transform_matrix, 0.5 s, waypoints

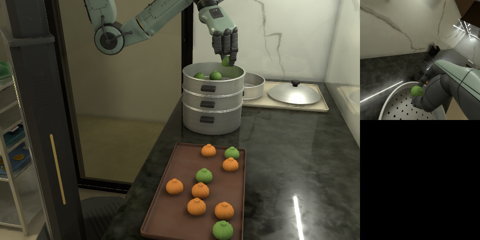R 410 -329 1050, 14 -7 -99, -24 -97 4, 18, tips 20 31 149, 20 81 150, 8 54 78, -13 51 69. Base. Camera -247 -1131 1336, 46 77 -44, 86 -52 0
matrix: 0.961 -0.240 0.135 0.410 -0.232 -0.970 -0.071 -0.329 0.148 0.037 -0.988 1.050; gripper: 0.018; thumb: 0.020 0.031 0.149; index: 0.020 0.081 0.150; middle: 0.008 0.054 0.078; ring: -0.013 0.051 0.069
base: 0.000 0.000 0.000

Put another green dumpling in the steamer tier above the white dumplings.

matrix: 0.971 -0.191 0.144 0.446 -0.185 -0.981 -0.053 -0.302 0.151 0.025 -0.988 1.032; gripper: 0.003; thumb: 0.020 0.037 0.148; index: 0.021 0.075 0.149; middle: 0.008 0.053 0.078; ring: -0.013 0.050 0.070
